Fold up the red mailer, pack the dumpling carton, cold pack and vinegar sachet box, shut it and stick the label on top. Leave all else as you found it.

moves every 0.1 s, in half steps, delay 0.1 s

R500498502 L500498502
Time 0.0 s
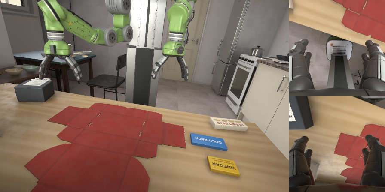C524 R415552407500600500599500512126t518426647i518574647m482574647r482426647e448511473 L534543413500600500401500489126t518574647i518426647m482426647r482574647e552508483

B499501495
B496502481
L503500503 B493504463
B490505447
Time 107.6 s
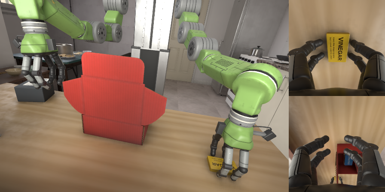C524 R426544365510599495520503598034t519475646i518525646m482525647r482475646e442504439 L567584330499600500480500402059t519537647i518461646m482461646r482537646e561511407

Lt500495500i500505500m500505500r500495500
Lt500495500m500505500r500495500
Lt500495500i500504500m500505500r500495500
Lt500495500i500504500m500505500r500495500
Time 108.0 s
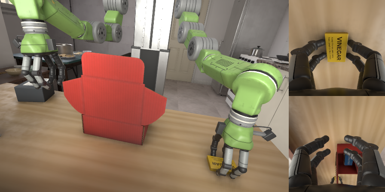C524 R426544365510599495520503598034t519475646i518525646m482525647r482475646e442504439 L567584330499600500480499402049t519531647i518466646m482466646r482532646e561511407

Lt500499500i500501500m500501500r500499500
Lt500494498i500510498m500509498r500492498
Lt500489496i500518496m500517496r500484495
Lt500485496i500522495m500522495r500480494
Lt500486496m500521495
hold
L500500502
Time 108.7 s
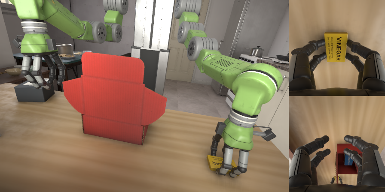C524 R426544365510599495520503598034t519475646i518525646m482525647r482475646e442504439 L567584330500600500480500402044t519528646i518467646m482468646r482529646e561511407

hold
L500498502
L500478502
L500454502
L498422502
L494404508500498500500
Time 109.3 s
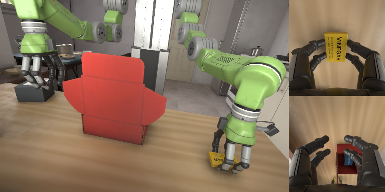C524 R426545364510599495520503598034t519475646i518525646m482525647r482475646e442504439 L567579330499600499480499402044t519528646i518468646m482468646r482529646e561511407

L475402527
L454422554
L434454577
L420480590
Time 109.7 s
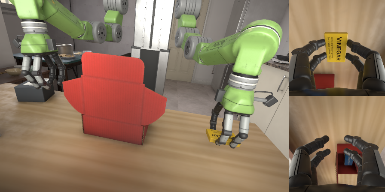C524 R427544365510599495520503598034t519475646i518525646m482525647r482475646e442504439 L561561336500600498481498402044t519528646i518468646m482468646r482529646e559510413

L412494596
L410496594
L406498585
L399500575
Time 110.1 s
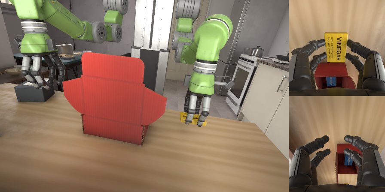C524 R426544365510599495520503598034t519475646i518525646m482525647r482475646e442504439 L544560355500600498481498402044t519528646i518468646m482468646r482529646e552518429

L391500561
L386500549
L382500536
L379500528
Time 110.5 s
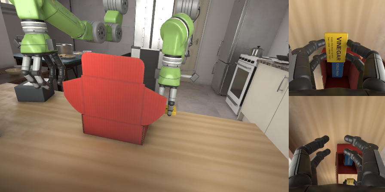C524 R426544365510599495520503598034t519475646i518525646m482525647r482475646e442504439 L521560367500600499481499402044t519528646i518468646m482468646r482529646e545520437

L379500522
L379500522
L381500522
L389498521
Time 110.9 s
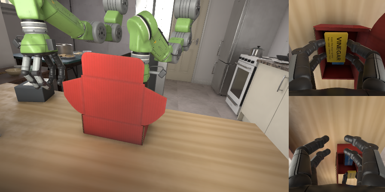C524 R426545365510599495520503598034t519475646i518525646m482525647r482475646e442504439 L496560371500600499481500402044t519528646i518468646m482468646r482529646e534520436

L429498515
L472498507
hold
hold
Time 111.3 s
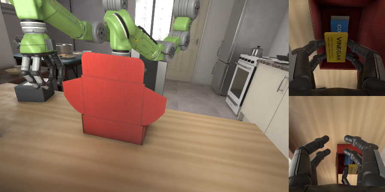C524 R426545365510599495520503598034t519475646i518525646m482525647r482475646e442504439 L484560373500600499481500402044t519528646i518468646m482468646r482529646e527519434

L504498502500502502500
hold
L502512496
L502538490
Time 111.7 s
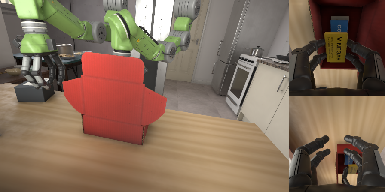C524 R426545365510599495520503598034t519475646i518525646m482525647r482475646e442504439 L484560373499600500480499402044t519528646i518468646m482468646r482529646e527519434

L504552490
L502548494
L502538498
L502534502
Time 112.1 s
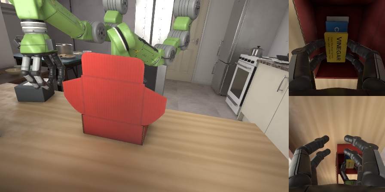C524 R426545365510599495520503598034t519475646i518525646m482525647r482475646e442504439 L484570371499600500480500402044t519528646i518468646m482468646r482529646e527523434

L502524502
hold
hold
L502500502
hold
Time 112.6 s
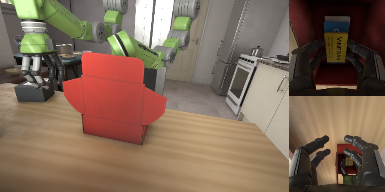C524 R426545365510599495520503598034t519475646i518525646m482525647r482475646e442504439 L484574371499600500480500402044t519528646i518468646m482468646r482529646e528525434

hold
hold
hold
L502496502
hold
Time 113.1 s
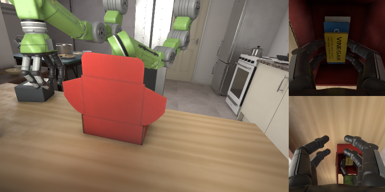C524 R426545365510599495520503598034t519475646i518525646m482525647r482475646e442504439 L484574371499600500480499402044t519528646i518468646m482468646r482529646e528525434

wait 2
Lt500493498i500511498m500510498r500491498
Lt500501500i500501500m500501500r500499500
Li500499500m500499500r500501500
Lt500501500i500498500m500498500r500501500
Lt500501500i500498500m500498500r500502500
Lt500502500i500498500m500498500r500502500
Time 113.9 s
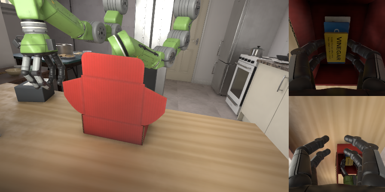C524 R426545365510599495520503598034t519475646i518525646m482525647r482475646e442504439 L484574371499600500480499402049t519530646i518465646m482466646r482531646e528525434

Lt500506500i500496500m500496500r500505500
Lm500497500
Lt500504500i500499500m500499500
Lr500502500
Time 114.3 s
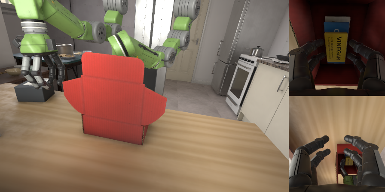C524 R426545365510599495520503598034t519475646i518525646m482525647r482475646e442504439 L484574371499600500480499402058t519536646i518462646m482463646r482535646e528525434

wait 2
L502478504
L504440510
L515412513500498500500
L531408513500494500500
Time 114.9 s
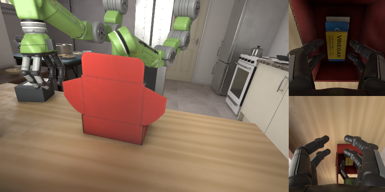C524 R426545365510599495520503598034t519475646i518525646m482525647r482475646e442504439 L484569371499600499480499402058t519536646i518462646m482463646r482536646e528523434

L554424503500488500500
L580450494502484500500
L598470489502480500500
L606480487502478498500
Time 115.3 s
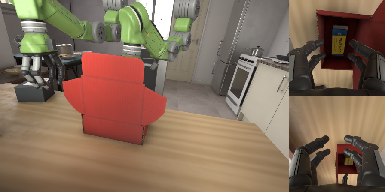C524 R426544365510599495520503598034t519475646i518525646m482525647r482475646e442504439 L494554372498600498488498401058t519537646i518462646m482463646r482536646e532518436

L607482485502478498500
L607484485502478498500
L603484477502482500500
L598484465502490502500
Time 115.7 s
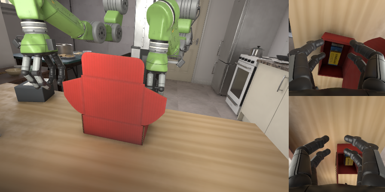C524 R426545365510599495520503598034t519475646i518525646m482525647r482475646e442504439 L515550369498600499503499400058t519537646i518462646m482463646r482536646e541515437

L584482446500502504500
L563482425498518508500
L542484410496532510500
L527484401497540512500
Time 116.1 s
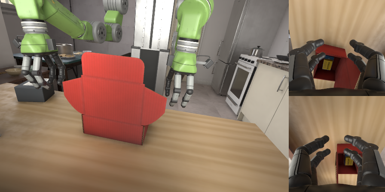C524 R426544365510599495520503598034t519475646i518525646m482525647r482475646e442505439 L532547358495600500502500400058t519537646i518462646m482463646r482536646e548511430

L516488421496532508500
L506490460496518504500
hold
hold
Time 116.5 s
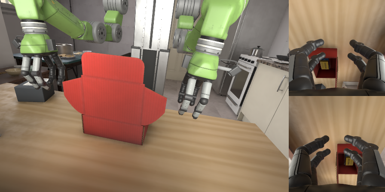C524 R426545364509599495520503598034t519475646i518525646m482525647r482475646e442505439 L536545342489599501481499402058t519537646i518462646m482463646r482536646e550505416

hold
hold
hold
L498502500
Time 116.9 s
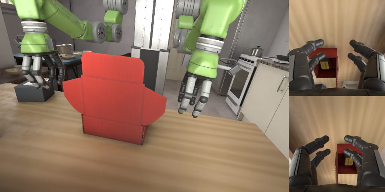C524 R426544365510599495520503598034t519475646i518525646m482525647r482475646e442504439 L536544343489599500480498402058t519537646i518462646m482463646r482536646e550505416

hold
hold
hold
R530496497t500504500i500496500m500495500r500504500 L470496507t500495500i500505500m500505500r500495500
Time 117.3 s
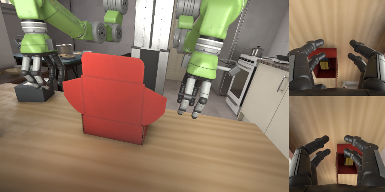C524 R426545365510599495520503598034t519475646i518525646m482525647r482475646e442504439 L535545342489599500480498402058t519537646i518462646m482463646r482536646e550506416

R560494491500502500500 L441494513498502500500
R576492488t500504500i500496500m500495500r500504500 L425492516t500495500
R574492491500504500500t500504500i500496500m500495500r500504500 L427492517t500495500i500505500m500504500r500496500
R564492493t500504500i500496500m500495500r500504500 L439492515500502502500t500495500m500504500r500496500
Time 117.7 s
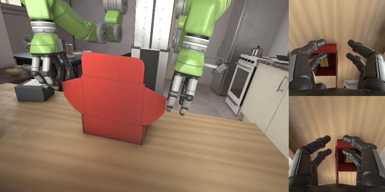C524 R436544363509599495521503598026t519479646i518521646m482520647r482479646e446505438 L526544344489599499480497402049t519532646i518467646m482467646r482532646e545506417

R550494494t500504500i500496500m500495500r500504500 L453492512t500495500i500504500m500504500r500496500
R536494494t500504500i500496500m500495500r500504500 L464492510t500495500i500504500m500504500r500496500
R528494497t500504500i500496500m500495500r500504500 L472494509t500495500i500504500m500504500r500496500
R516494499t500504500i500496500m500495500r500504500 L484496507t500495500i500504500m500504500r500496500
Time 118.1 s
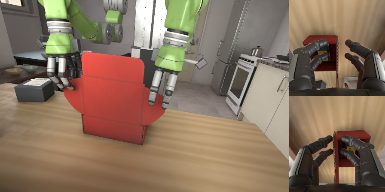C524 R447543361509599495523503597017t519484646i518517646m482515647r482483646e451505437 L515543346488599499479497402038t519525646i518471646m482472646r482528646e541506417

Rt500504500i500496500m500495500r500504500 Lt500495500i500504500m500504500r500496500
Rt500504500i500496500m500495500r500504500 Lt500496500i500504500m500504500r500496500
Rt500499500i500496500m500495500r500504500 Lt500496500i500504500m500504500r500496500
Ri500496500m500495500r500504500 Lt500496500i500504500m500504500r500496500
